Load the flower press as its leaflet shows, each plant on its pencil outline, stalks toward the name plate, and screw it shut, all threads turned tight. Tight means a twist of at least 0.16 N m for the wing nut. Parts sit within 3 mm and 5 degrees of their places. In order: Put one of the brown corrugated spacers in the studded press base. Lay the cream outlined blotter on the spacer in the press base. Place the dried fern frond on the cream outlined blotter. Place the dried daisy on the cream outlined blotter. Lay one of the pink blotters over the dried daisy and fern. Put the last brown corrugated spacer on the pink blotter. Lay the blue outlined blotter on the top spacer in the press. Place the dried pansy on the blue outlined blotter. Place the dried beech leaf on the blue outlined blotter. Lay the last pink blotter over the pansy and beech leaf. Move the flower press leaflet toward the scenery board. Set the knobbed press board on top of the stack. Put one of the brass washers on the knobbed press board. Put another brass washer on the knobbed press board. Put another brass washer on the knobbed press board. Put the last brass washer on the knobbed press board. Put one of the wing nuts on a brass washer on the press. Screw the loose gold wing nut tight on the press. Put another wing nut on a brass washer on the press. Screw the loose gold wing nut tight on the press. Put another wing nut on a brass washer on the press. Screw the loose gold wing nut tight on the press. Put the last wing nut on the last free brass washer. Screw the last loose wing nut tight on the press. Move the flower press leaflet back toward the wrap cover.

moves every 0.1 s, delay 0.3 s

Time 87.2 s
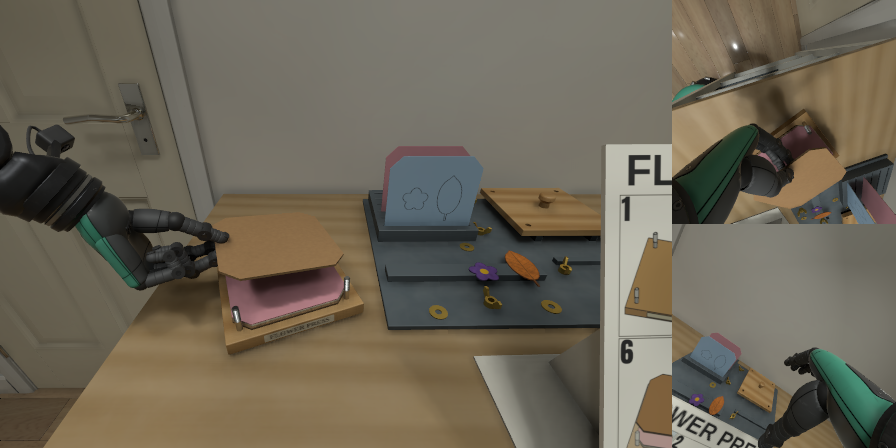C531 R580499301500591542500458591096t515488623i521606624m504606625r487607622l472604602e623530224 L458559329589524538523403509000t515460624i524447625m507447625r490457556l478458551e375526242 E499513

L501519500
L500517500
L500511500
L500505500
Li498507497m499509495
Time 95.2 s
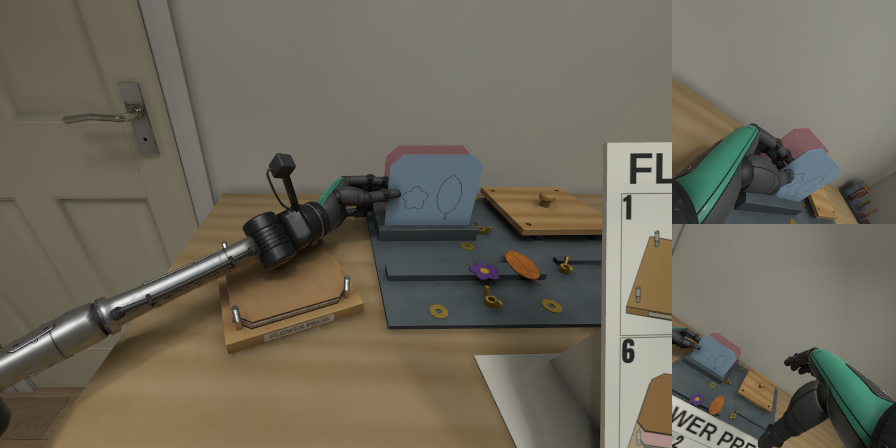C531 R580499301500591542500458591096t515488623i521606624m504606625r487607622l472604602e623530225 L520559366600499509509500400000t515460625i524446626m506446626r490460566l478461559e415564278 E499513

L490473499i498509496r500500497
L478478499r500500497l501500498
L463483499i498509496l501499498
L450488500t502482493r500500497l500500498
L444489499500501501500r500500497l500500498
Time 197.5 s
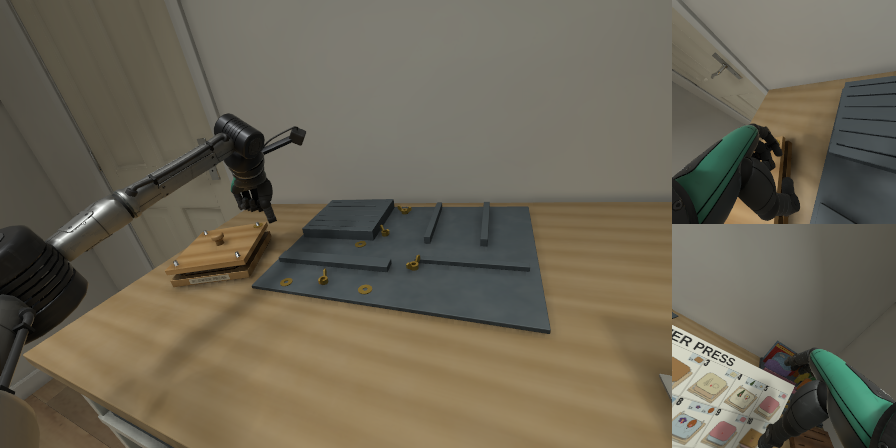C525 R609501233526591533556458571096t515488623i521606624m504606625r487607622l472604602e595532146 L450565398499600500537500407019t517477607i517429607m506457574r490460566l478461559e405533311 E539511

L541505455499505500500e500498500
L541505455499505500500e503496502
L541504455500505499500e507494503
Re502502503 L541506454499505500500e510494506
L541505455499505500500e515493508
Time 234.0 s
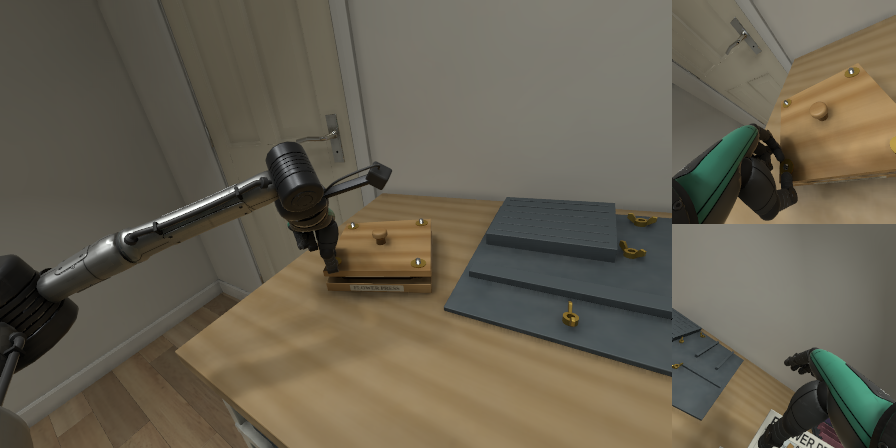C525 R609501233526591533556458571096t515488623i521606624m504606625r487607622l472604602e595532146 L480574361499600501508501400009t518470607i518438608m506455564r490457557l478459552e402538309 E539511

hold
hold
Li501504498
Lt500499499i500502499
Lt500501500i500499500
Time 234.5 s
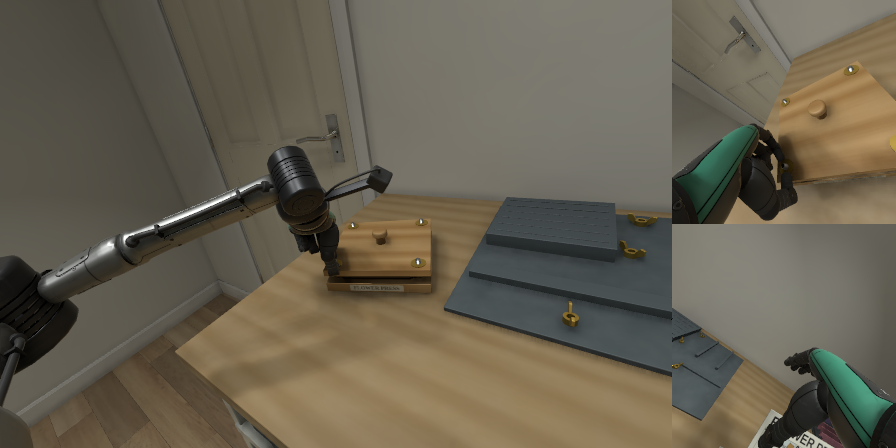C525 R609501233526591533556458571096t515488623i521606624m504606625r487607622l472604602e595532146 L480575361499600501508501400009t518470607i518438608m506455564r490457557l478459552e402539309 E539511

Lt500502500
Lt500503500i500498500
Lt499505500i499494500m500501503r500500502l500501502
Li499494500m500501506r500500504l500500503
Lm500501507r500500504l500501503
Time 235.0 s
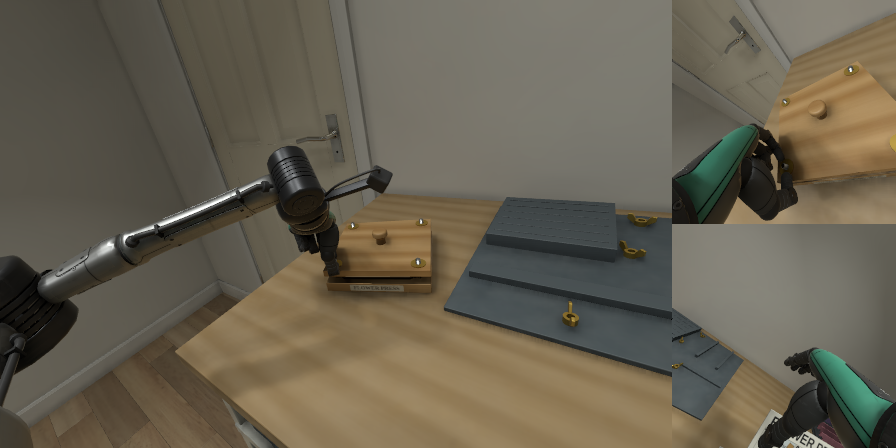C525 R609501233526591533556458571096t515488623i521606624m504606625r487607622l472604602e595532146 L480575361499600501508501400010t518471607i518437608m506455564r490457557l478459552e402539309 E539511

Lm500500506r500502506
Lm500500504r500502504l501502504
L500498500m500500503r500502503
L500489500t500500499r500500502
L500478499l500500502
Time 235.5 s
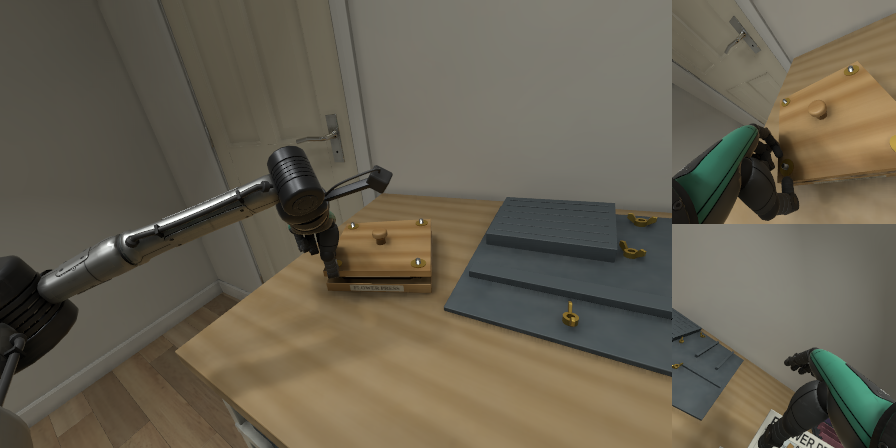C525 R609501233526591533556458571096t515488623i521606624m504606625r487607622l472604602e595532146 L480575361499600501508501400017t517476607i517431608m506456572r490459563l478460555e402539309 E539511

L500472499r500500501e502491502
L499473499
L499482500
hold
hold
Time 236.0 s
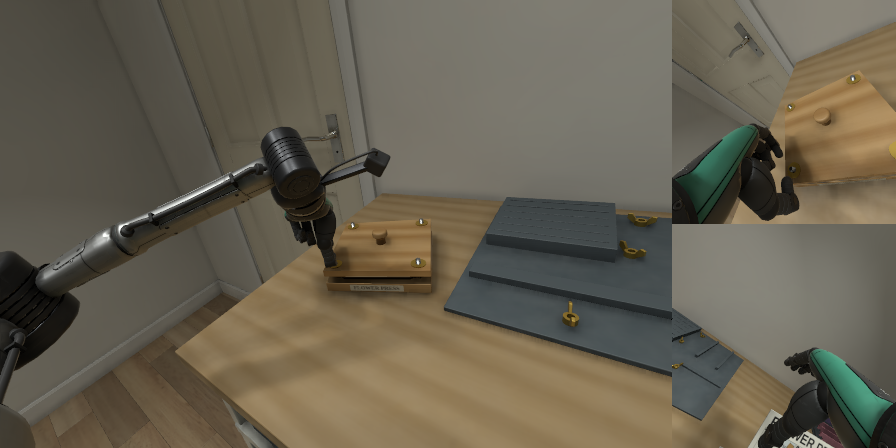C525 R609501233526591533556458571096t515488623i521606624m504606625r487607622l472604602e595532146 L480567361499600501508501400017t517476606i517431608m506456574r490460566l479461559e403536310 E539511

hold
hold
L511500493t500499500i500501499
L524502487t500497500i500503499m500500499r500500499l500500499
L537503480500499500500t500498500i500502500m500500501r499500500l501500500
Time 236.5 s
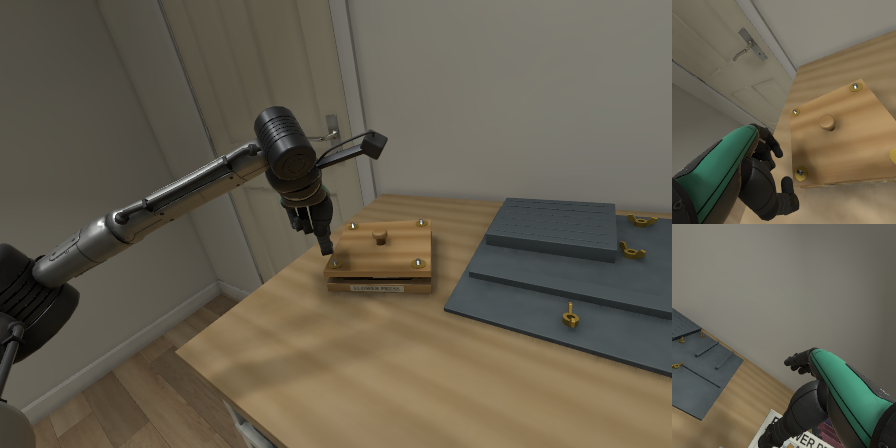C525 R610501233526591533556458571096t515488623i521606624m504606625r487607622l472604602e595533146 L480564361499600501508501400017t517476606i517431608m506456574r490460566l479461559e403536310 E539511

L543504476i500501500m499500500r499500500e532490517
L548503473499499500500t501497499i501503499m500500498r500500498l500500499e537487517
L549503472499499500500t500501500i500501500m499500500r501500500l500500501
L549503472t500498499i500503499m500500499r501500499l500500499
L549505472500499499500t500501501i500499501m500500502r500500501l500500501
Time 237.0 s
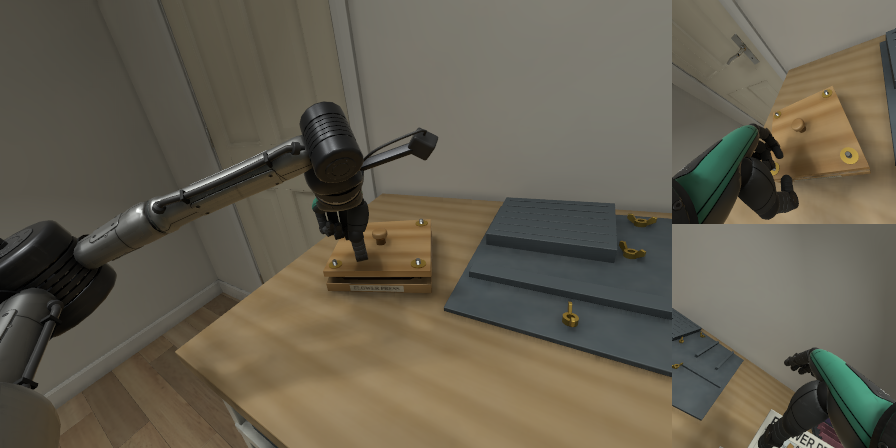C525 R609501233526591533556458571096t515488623i521606624m504606625r487607622l472604602e595532146 L497565352499600501509501400013t517473606i517433607m506456574r489460566l479461559e416532316 E539511

L550504472500498499500t500500501
L550504472e552492505
L549504472e552487500
L549504472500499499500e551480494
L549503472e552477489
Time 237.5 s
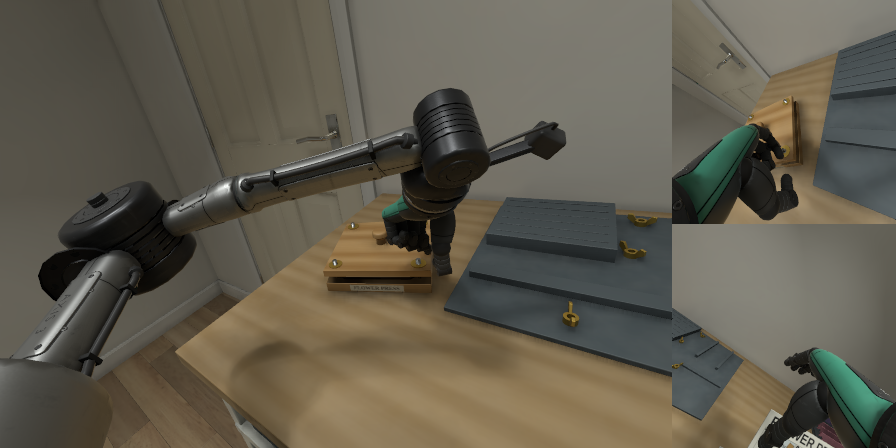C525 R609501233526591533556458571096t515488623i521606624m504606625r487607622l472604602e595532146 L522567338499600500512501401013t517473606i518434608m506457574r490460566l478461559e441528322 E539511

L548503473499499499500e550484487
L544506475499499500500e547495487
L538508478
L524513486
L510517494500500499500
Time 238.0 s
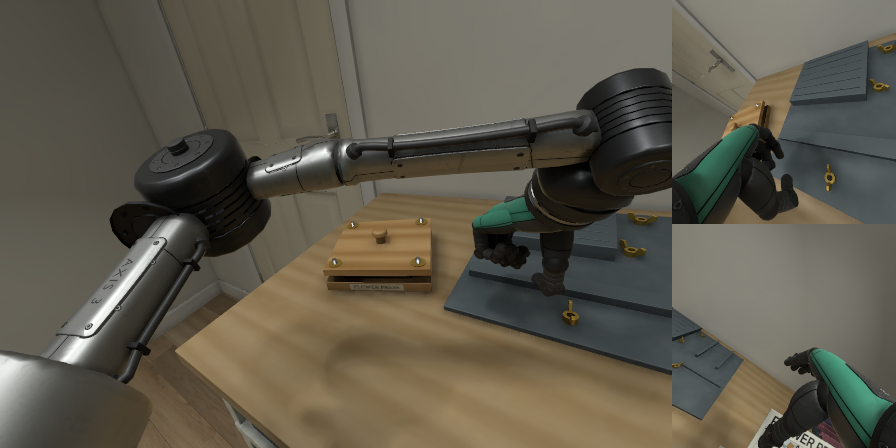C525 R609501233526591533556458571096t515488623i521606624m504606625r487607622l472604602e595532146 L546569324499600500514500401013t517473607i518433608m506457575r490460566l478461560e466520317 E539511

L502513499
hold
hold
hold
hold
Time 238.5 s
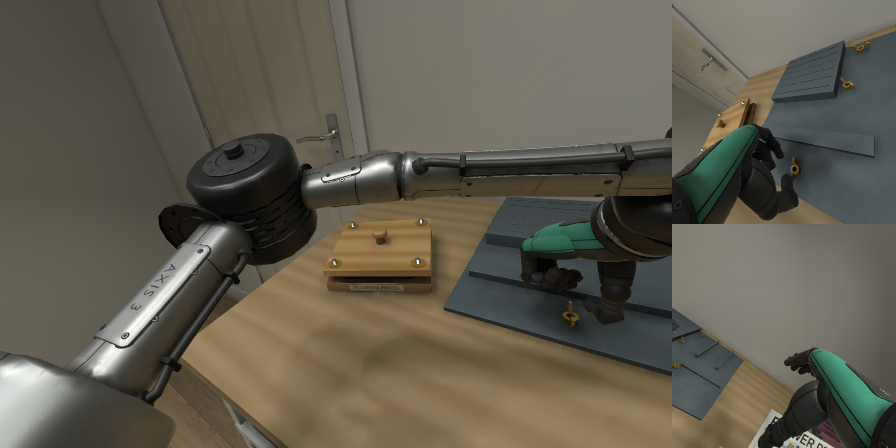C525 R609501233526591533556458571096t515488623i521606624m504606625r487607622l472604602e595532146 L553575320500600500514500401013t517473607i518433608m506457575r490460566l478461560e473523315 E539511

L499508503500497500500
L499516504500494500500
L499520503
L500517502
L499515501
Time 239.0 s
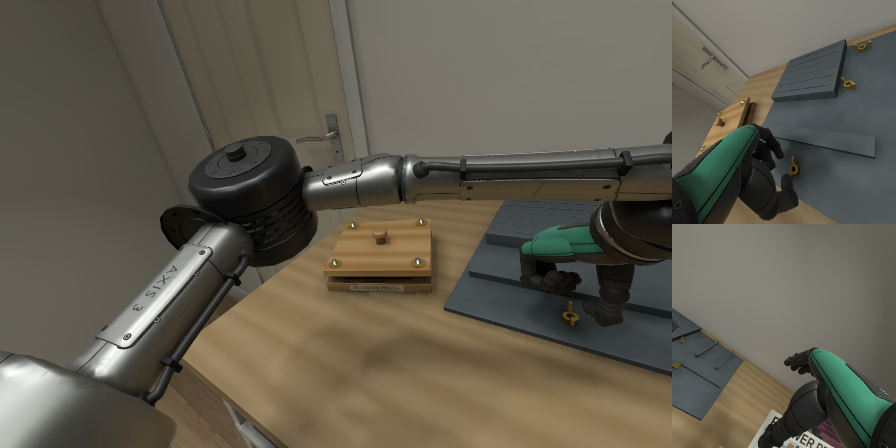C525 R609501233526591533556458571096t515488623i521606624m504606625r487607622l472604602e595532146 L552578321500600500518500402013t517473607i518433608m506457575r490460566l478461560e474525315 E539511

L499511500e501502500
L500506499
hold
L500502500i499500500
L500502500i499500500
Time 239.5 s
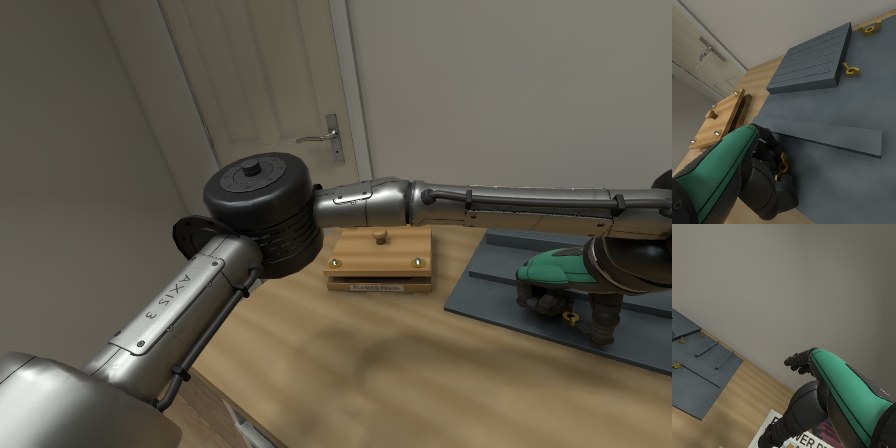C525 R609501233526591533556458571096t515488623i521606624m504606625r487607622l472604602e595533146 L552585322500600500519500402013t517473607i518433608m506457575r490460566l478461560e475527315 E539511

hold
Lt501495500i501504501
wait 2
Li500505500
Lt500499500i500505500
Lt500499500i500505500
